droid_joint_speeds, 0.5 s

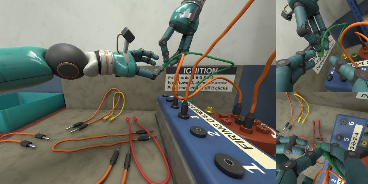R joints 104 64 -68 93 -73 81 -45, 526 -136 1109, 16 30 -94, 17 -95 -27, 0, tips 0 -7 143, 12 6 147, -12 12 148. L joints 64 44 -53 110 38 -11 81, 511 -91 1091, 41 -91 1, -70 -33 -63, 27, tips 0 23 146, 12 -21 146, -12 -21 146. Torso joints 471. Base. Head -4 13. Camera 201 -7 1073, 97 -7 -23, -7 -100 0

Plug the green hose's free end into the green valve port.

[0.00, 0.09, -0.02, -0.01, 0.06, 0.03, -0.08, 1.00, 0.000, 0.000, 0.000, 0.000, 0.000, 0.000, 0.000, 0.000, 0.000, 0.06, 0.13, -0.06, 0.06, 0.13, -0.04, 0.06, 0.80, 0.000, -0.002, 0.000, 0.000, 0.002, 0.000, 0.000, 0.000, 0.000, 0.000, 0.000, 0.000, 0.000, 0.00, 0.00]
